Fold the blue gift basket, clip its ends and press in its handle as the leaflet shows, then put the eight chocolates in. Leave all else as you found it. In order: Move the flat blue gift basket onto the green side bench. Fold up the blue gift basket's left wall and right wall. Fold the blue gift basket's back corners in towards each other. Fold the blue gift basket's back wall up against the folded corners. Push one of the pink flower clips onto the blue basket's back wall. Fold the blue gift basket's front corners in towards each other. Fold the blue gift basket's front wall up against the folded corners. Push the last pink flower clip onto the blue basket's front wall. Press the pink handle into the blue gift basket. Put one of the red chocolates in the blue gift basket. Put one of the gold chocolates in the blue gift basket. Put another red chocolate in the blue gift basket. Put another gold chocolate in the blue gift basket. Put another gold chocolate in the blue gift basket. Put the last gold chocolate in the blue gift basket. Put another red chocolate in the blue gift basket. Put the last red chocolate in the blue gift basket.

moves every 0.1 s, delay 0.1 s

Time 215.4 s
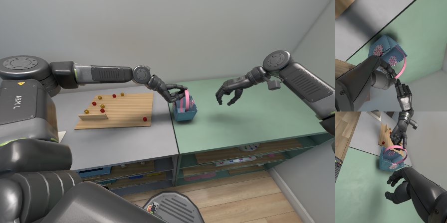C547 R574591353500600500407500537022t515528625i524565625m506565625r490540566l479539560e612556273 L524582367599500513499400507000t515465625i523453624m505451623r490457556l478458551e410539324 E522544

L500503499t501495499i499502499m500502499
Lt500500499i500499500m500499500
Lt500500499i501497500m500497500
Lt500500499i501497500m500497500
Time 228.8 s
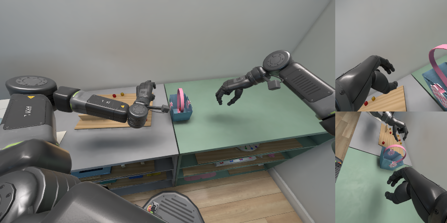C547 R575591353500600500407500537022t515528625i524565625m506565625r490540566l479539560e613556273 L483589376513568572504573431030t515476624i524431626m507431625r490460566l479461559e406550322 E522544

L442505517490498507500
L443505517490498507500
L442506518490499507500
L443507518490499507500
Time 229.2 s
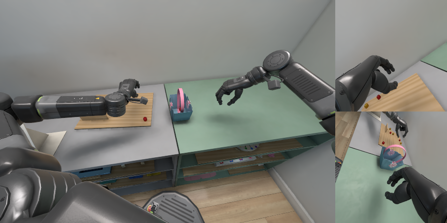C547 R575591353500600500407500537022t515528625i524565625m506565625r490540566l479539560e613556273 L459592383503579562498562421030t515476624i524431626m507431625r490460566l479461559e388551305 E522544

L444508517490499507500
L445509517490499508500
L444510518490499508500
L443512518490498508500
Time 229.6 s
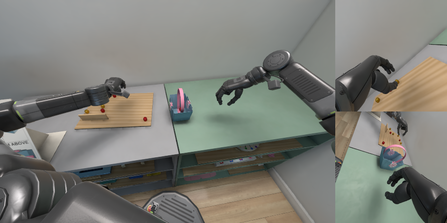C547 R575591353500600500407500537022t515528625i524565625m506565625r490540566l479539560e613556273 L436596391494586550493550413030t515476624i524431626m507431625r490460566l479461559e381553292 E522544

L444512518490498507500
L445514518490499507500
L447515518490499508500
L454515517490499508500
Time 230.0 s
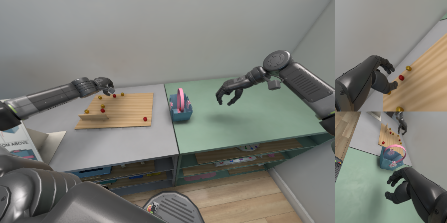C547 R575591353500600500407500537022t515528625i524565625m506565625r490540566l479539560e613556273 L413603399485592537491536407030t515476624i524431626m507431625r490460566l479461559e380553290 E522544

L461512515490499508500
L465511514490499508500
Re499500502 L468509513491499507500e511493520
L480505508494499505500
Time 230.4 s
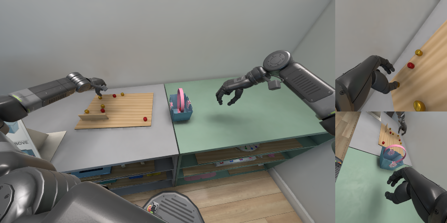C547 R575591353500600500407500537022t515528625i524565625m506565625r490540566l479539560e613556273 L398608404475594525489523403030t515476624i524431626m507431625r490460566l479461559e382552295 E522544

L492499503
hold
L500498498
hold
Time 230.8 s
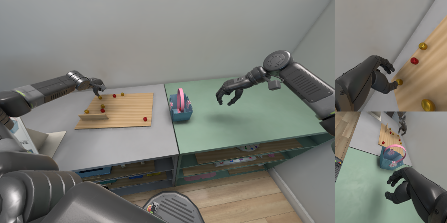C547 R575591353500600500407500537022t515528625i524565625m506565625r490540566l479539560e613556273 L393610407471594519489517402030t515476624i524431626m507431625r490460566l479461559e384551299 E522544

L497505498
L492516497
L489522497
L492518498
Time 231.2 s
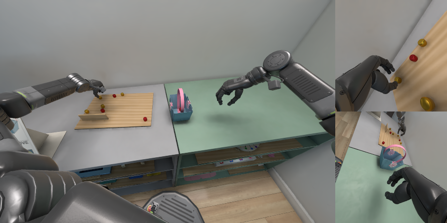C547 R575591353500600500407500537022t515528625i524565625m506565625r490540566l479539560e613556273 L390614406471594519489517402030t515476624i524431626m507431625r490460566l479461559e384551299 E522544

L496511498t500494500i500506500m500505500
L499506498
Lt500494500i500506500m500505500
Lt500495500i500506500m500505500
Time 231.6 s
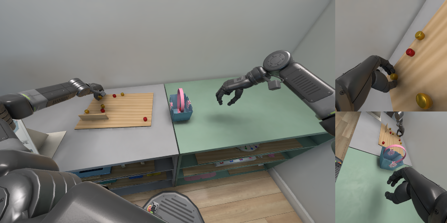C547 R575591353500600500407500537022t515528625i524565625m506565625r490540566l479539560e613556273 L388619406471594520489517402021t515471624i524436626m507435625r490460566l479461559e385552300 E522544

L500499499t500496500i500506500m500505500
Lt500501500i500501500m500503500
L500499499t501495499i499502499m500501499
Lt501490497i499504498m499503498r500499498l500500498
Lt501488497i499505498r500500497
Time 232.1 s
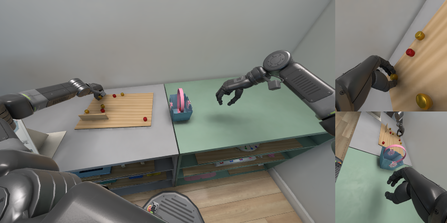C547 R575591353500600500407500537022t515528625i524565625m506565625r490540566l479539560e613556273 L388619406471594520489517402017t515470625i524439626m507438626r490460566l479461559e385552300 E522544

L501498499m500504498l501500497
L501494499t501489497i499506498m500505498r500500497
L503487498501500499500r500500497l501499498
L514477494504500497500r500500497l500500498
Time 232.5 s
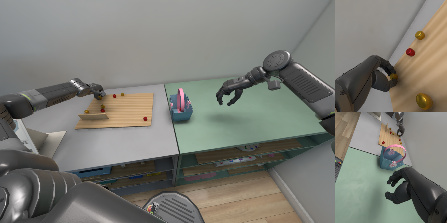C547 R575591353500600500407500537022t515528625i524565625m506565625r490540566l479539560e613556273 L388619406471594520489517402015t515468624i524439625m506438625r490460563l479461556e385552300 E522544

L528469488508501495500r500500497l500500498
L542467484510501493500i499507498l500500498
L550470481511501493500t501488496m500505498r500499497l500499498
L554475480511501493500l500499498
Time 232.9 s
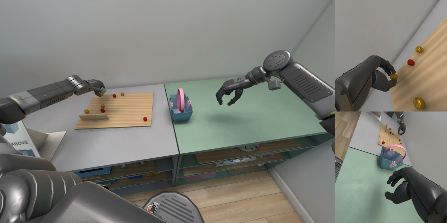C547 R575591353500600500407500537022t515528625i524565625m506565625r490540566l479539560e613556273 L398608403477593528490526404015t515468624i524439625m506438625r491460559l479460554e381553293 E522544

L555479480510502493500
L557482480510502492500r499499499l500499499
L557484480510501492500
L558485480510501492500
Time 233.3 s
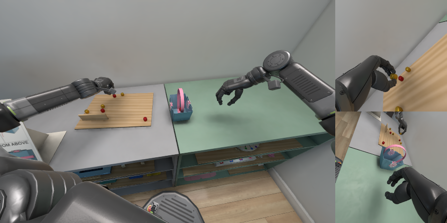C547 R575591353500600500407500537022t515528625i524565625m506565625r490540566l479539560e613556273 L420600395487590542491541409014t515468624i524439625m506438625r490459557l479459552e379553289 E522544

L558486480510501493500r500499499l500499499
L559488480510501493500
L558489480510501492500
L559490480510502492500e518492532
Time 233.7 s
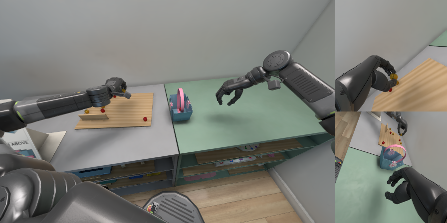C547 R575591353500600500407500537022t515528625i524565625m506565625r490540566l479539560e613556273 L441595389495585553495553415014t515468624i524439625m506438625r490458556l478458551e381553294 E522544

L558490480511501493500e525490539
L559490481511501493500e531491543
L559493481510501493500e537498545
L560493481510502492500e546499546
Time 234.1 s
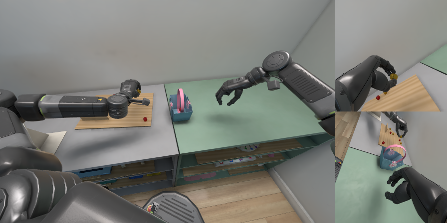C547 R575591353500600500407500537022t515528625i524565625m506565625r490540566l479539560e613557273 L465591381505576565500565424014t515468624i524439625m506438625r490458556l478458551e391550309 E522544

L560495481510501493500e552504546
L559496482510501493500e557508542
L560498483510501493500e564512538
L559500486511501493500e566514532
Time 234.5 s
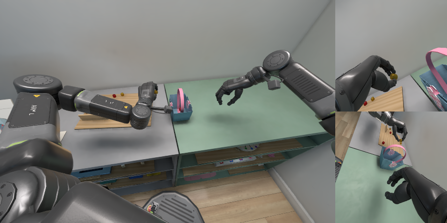C547 R575591353500600500407500537022t515528625i524565625m506565625r490540566l479539560e612556273 L492588373515564576507576435014t515468624i524439625m506438625r490458556l478458551e412551326 E522544

L557505490510501493500e565519524
L542514498507501496500
L524521504502501499500
L511527508498505506500
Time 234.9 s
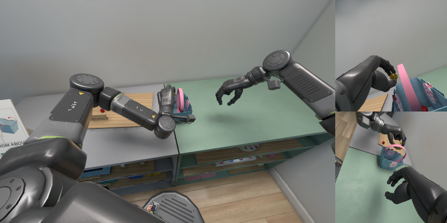C547 R574591353500600500407500537022t515528625i524565625m506565625r490540566l479539560e612556273 L513590369521552583513582445014t515468624i524439625m506438625r490458556l478458551e436558336 E522544

L507527508494510512500e497498499
L506524509493512517500e493487500
L508520508492512519500
L509515506492512520500
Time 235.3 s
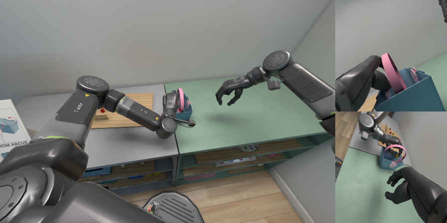C547 R574591353500600500407500537022t515528625i524565625m506565625r490540566l479539560e612556273 L518601373522560577496580440014t515468624i524439625m506438625r490458556l478458551e437558336 E522544

L509509502491512520500t502489497r500499500
L507507499491512519500
L506507497489512519500e497476499
L504510496484514518500e493475497
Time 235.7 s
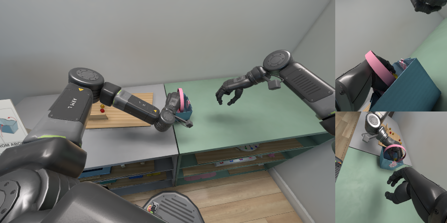C547 R574591353500600500407500537022t515528625i524565625m506565625r490540566l479539560e612556273 L521607374515573567464567435014t515468624i524439625m506438625r490457556l478458551e435551336 E522544

L503510494479516517500e487478495
L499512489475516518500
L498511484476515517500t501491498i499505499m500504499
L499505487484510511500t500497500i500502500m500501500e502482498
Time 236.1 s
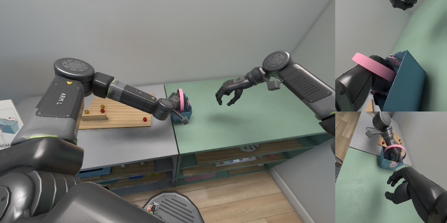C547 R574591353500600500407500537022t515528625i524565625m506565625r490540566l479539560e612557273 L522613372507588547440541432014t515468624i524439625m506438625r490457556l478458551e432542335 E522544

Lt500501500i500499500m500499500
Lt500501500i500499500m500499500
Lt500502499i500498499m500498499
Li500497500m500497500
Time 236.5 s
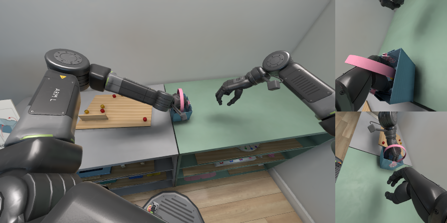C547 R574591353500600500407500537022t515528625i524565625m506565625r490540566l479539560e612557273 L521615367499596529428520434018t515470625i524438626m506437625r490457556l478458551e433538334 E522544

Lt500502500i500497500m500497500
Li500497500r500501502l500501501
Lr500502504l500502504
Li499499500r500501503l501502506
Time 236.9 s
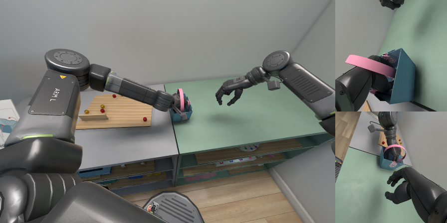C547 R574591353500600500407500537022t515528625i524565625m506565625r490540566l479539560e612556273 L521615367499596529428520434023t514472624i524435626m506434625r490457556l478458551e433538334 E522544

Lr500501506l501501503
Lr500501505l500500502
Lr500501505l500500502
Lr500500502
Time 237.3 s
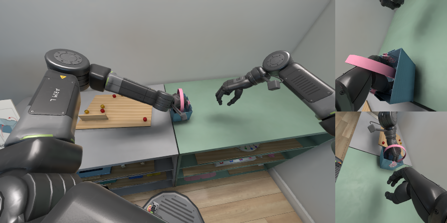C547 R574591353500600500407500537022t515528625i524565625m506565625r490540566l479539560e612557273 L521615367499596529428520434024t514473624i524434626m507434625r490459563l478460556e433538334 E522544

L501497503505497496500r500500502
L502492510515491489500l500500502
L501488513522486484500
L499485510525484482500e501535503
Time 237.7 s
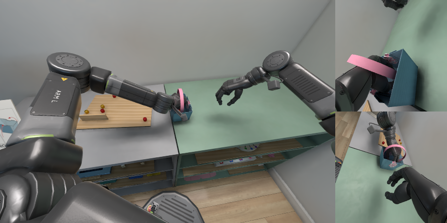C547 R574591353500600500407500537022t515528625i524565625m506565625r490540566l479539560e612557273 L522614369503593537433529432024t514473624i524434626m507434625r490460566l478460558e432542334 E522544

L497485505523484482500l501501501e507531503
L497487502518485481500e508525503
L495489500512487481500
L493490499510488481500
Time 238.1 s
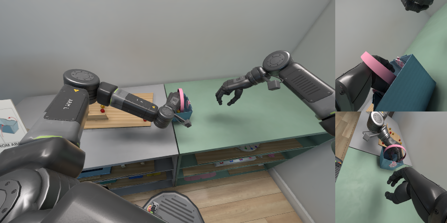C547 R574591353500600500407500537022t515528625i524565625m506565625r490540566l479539560e612556273 L521608374514576564460563434024t514472624i523434626m506434625r490460566l479461560e433554335 E522544

L491488496509488480500
L490485492509488480500
L491479490508488481500
L493474490508488483500e510509501
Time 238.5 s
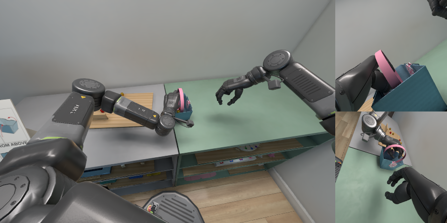C547 R574591353500600500407500537022t515528625i524565625m506565625r490540566l479539560e612556273 L518602373521562575490578438024t514472624i523434626m506434625r490460566l479461560e434562335 E522544

L492471490506490487500e507500502
L490470490e498492500
L478476494499498499500t501503500i500497500m500497500e477485496
L460483503494500503500e454480487
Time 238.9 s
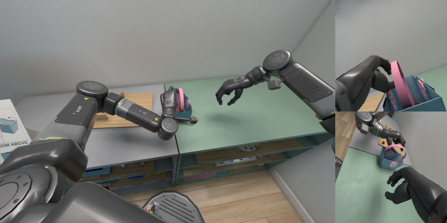C547 R574591353500600500407500537022t515528625i524565625m506565625r490540566l479539560e612556273 L514592369522552583513582445024t514472624i523434626m506434625r490460566l479461560e435563335 E522544

L447492511490501504500t500503500e438479477
L443497516488501504500
L444501518488501504500
L445504520489502504500
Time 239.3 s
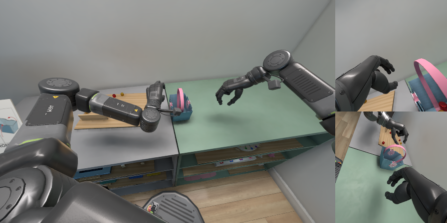C547 R574591353500600500407500537022t515528625i524565625m506565625r490540566l479539560e612556273 L496588373520562576509576435030t515476624i524431626m507431625r490460566l479461560e414555327 E522544

L446505521489502504500e451490457
L446505522489501504500
L446506522488501504500
L447508522488501504500
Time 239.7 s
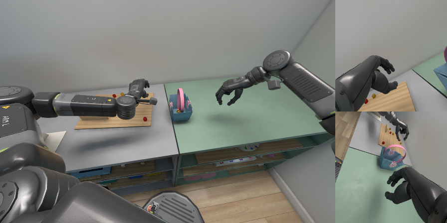C547 R575591353500600500407500537022t515528625i524565625m506565625r490540566l479539560e613556273 L477590381517573566504566425030t515476624i524431626m507431625r490460566l479461560e393552311 E522544

L448509522489501504500
L449509522489502504500
L448511522489502504500
L449512522489501504500
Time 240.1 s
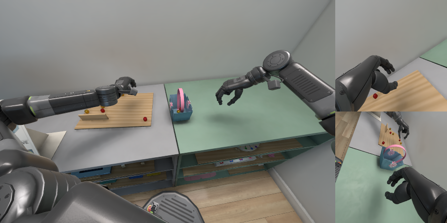C547 R575591353500600500407500537022t515528625i524565625m506565625r490540566l479539560e613556273 L452595392513585551498552414030t515476624i524431626m507431625r490460566l479461560e384552298 E522544

L449514522489501505500
L450516523489501505500
L452516521489501505500
L457514519488501504500
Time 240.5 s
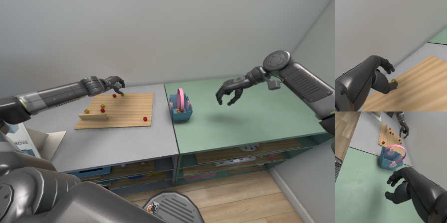C547 R575591353500600500407500537022t515528625i524565625m506565625r490540566l479539560e613556273 L432602401509593537494537407030t515476624i524431626m507431625r490460566l479461560e383552296 E522544

L462511517488502504500e509494517
L463510517489502505500e511493521
L472507513492501504500
L485504506
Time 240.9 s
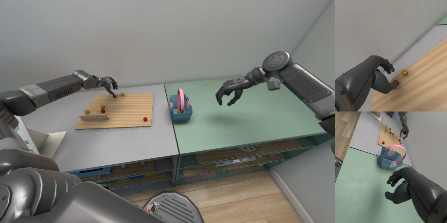C547 R575591353500600500407500537022t515528625i524565625m506565625r490540566l479539560e613557273 L415608409504598521490522403030t515476624i524431626m507431625r490460566l479461560e386551302 E522544

hold
hold
L501498498500500500500
hold
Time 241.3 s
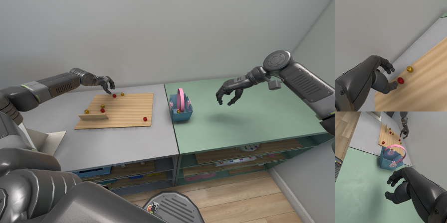C547 R575591353500600500407500537022t515528625i524565625m506565625r490540566l479539560e613556273 L411609411502598518490518402030t515476624i524431626m507431625r490460566l479461560e388550303 E522544

hold
hold
hold
L502498498
hold
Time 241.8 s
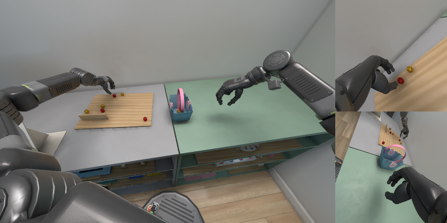C547 R575591353500600500407500537022t515528625i524565625m506565625r490540566l479539560e613556273 L411609411502598517490517402030t515476624i524431626m507431625r490460566l479461560e388550304 E522544

L501498498
hold
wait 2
L502510498
L502522498
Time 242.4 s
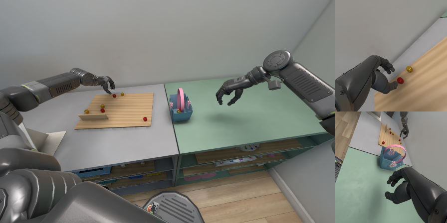C547 R575591353500600500407500537022t515528625i524565625m506565625r490540566l479539560e613556273 L411609410502598517490518402030t515476624i524431626m507431625r490460566l479461560e388550304 E522544

L501524499
L501516499t500496500i500503500m500503500
L501508499t500494500i500506500m500505500
L501504498m500505500
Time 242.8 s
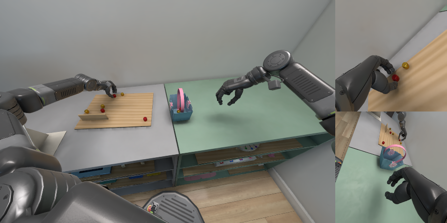C547 R575591353500600500407500537022t515528625i524565625m506565625r490540566l479539560e613556273 L411617410502598517490517402029t515475624i524431626m507431625r490460566l479461560e389551305 E522544

Lt500495500i500506500m500505500
Lt500496500i500506500m500505500
Lt500501500i500501500m500505500
Lm500505500
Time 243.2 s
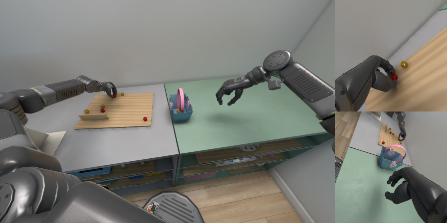C547 R575591353500600500407500537022t515528625i524565625m506565625r490540566l479539560e613556273 L411619410502598517490518402017t515470625i524437626m507438625r490460566l479461560e389552306 E522544

Lt501495499i499504499m500501499
Lt501488497i499507498m500502498r500500498l500500498
Lt501490498i500505499m500500499r500500497
L500496499t501490498i500506499m500502499l501500497
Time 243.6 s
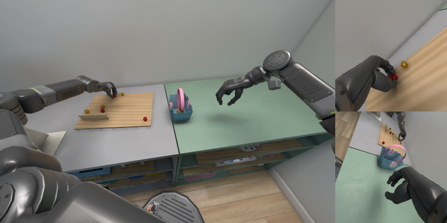C547 R575591353500600500407500537022t515528625i524565625m506565625r490540566l479539560e613556273 L411619410502598517490517402016t515470625i524439626m507439625r490460566l479461559e389552306 E522544

L500491499m499503499r500500497
L507482496502500499500i499506498r500500497l501499497
L518473490507499498500i498507498
L531468484510499497500t502490497m500503499r500500497l500500498
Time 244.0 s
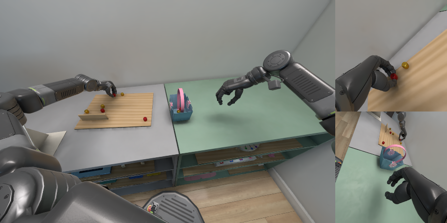C547 R575591353500600500407500537022t515528625i524565625m506565625r490540566l479539560e613556273 L412616410502598518490518402015t514469625i525439626m506439625r490460562l479461556e388551304 E522544

L541467478512499496500l500500498
L547471477512499496500r500500497l500500498
L550476476512499496500t502489497i499508497m500503499l500499498
L552479476511499495500t502488497m500504499r499499498
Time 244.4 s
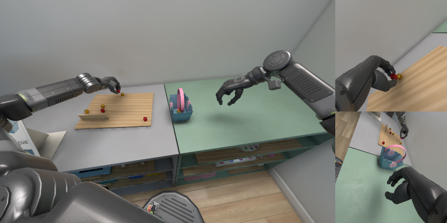C547 R575591353500600500407500537022t515528625i524565625m506565625r490540566l479539560e613556273 L427604403507594533493533406014t514468624i524438626m506440625r491460559l479460553e383552297 E522544

L552482475511499495500l500499499
L552484475512499496500l500499499
L553485475512499496500m500503498r500499499
L554486476512499495500e512496522
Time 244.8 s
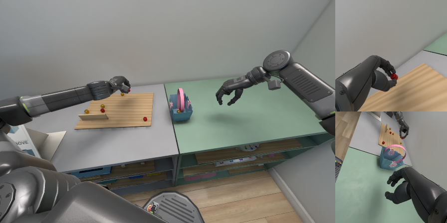C547 R575591353500600500407500537022t515528625i524565625m506565625r490540566l479539560e613556273 L447597394511587547497548412014t514468625i525439626m506440625r490459557l479459552e383552297 E522544

L553488476511499495500
L554488476512499496500r500498499
L554491476511498496500
L555491476511498496500e537502542
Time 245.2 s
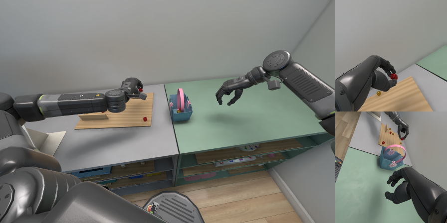C547 R575591353500600500407500537022t515528625i524565625m506565625r490540566l479539560e613556273 L469592384516577561502562421014t514468625i525439626m506440625r490458556l478459551e390552307 E522544

L555492476511499496500e545504543
L555494477512499496500e552506543
L555496478512499496500
L555498481512499496500
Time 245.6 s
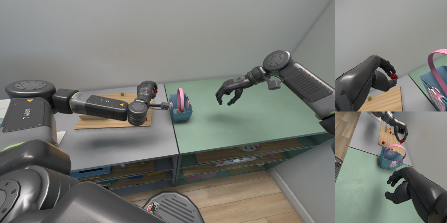C547 R575591353500600500407500537022t515528625i524565625m506565625r490540566l479539560e612556273 L488588376519567571506572431014t514468625i525439626m506440625r490457556l478459551e407553323 E522544

L556502484511498496500e567520529
L546510491509498497500t503488496i498509497m500503499e558518520
L531517499
L516525506500503503500
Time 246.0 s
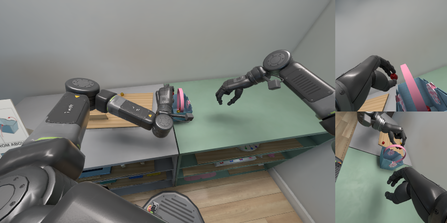C547 R574591353500600500407500537022t515528625i524565625m506565625r490540566l479539560e612556273 L512589369521553582513582444014t514468625i525439626m506440625r490457556l478459551e432560335 E522544

L509527508496508509500
L506527509493511515500e493493499
L507522508492512518500e493486500
L508516507492512520500e495484500
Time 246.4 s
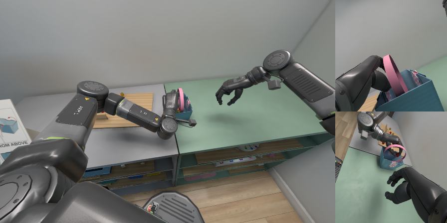C547 R574591353500600500407500537022t515528625i524565625m506565625r490540566l479539560e612556273 L517599371522556580503581442014t515468624i525439626m506440625r490457556l478459551e435563335 E522544

L509512504491512520500e496481501
L508508501491512519500e497478501
L507507498491512519500
L504507498489511519500
